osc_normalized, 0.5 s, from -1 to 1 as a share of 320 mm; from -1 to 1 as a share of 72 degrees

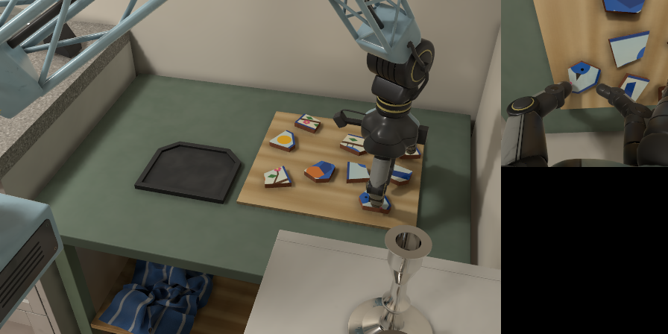R 635 -481 832, -1 0 -100, 100 -8 -1, 39, tips 0 -32 176, 30 125 157, 0 30 178, -30 124 157. Camera -246 -537 1587, 73 27 -63, 32 -95 -3

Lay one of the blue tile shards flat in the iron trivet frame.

[0.005, -0.004, -0.038, 0.000, 0.000, 0.000, 0.48, 0.000, 0.000, 0.000, 0.000, 0.000, 0.000, 0.000, 0.000, 0.000, 0.000, 0.000, 0.000]
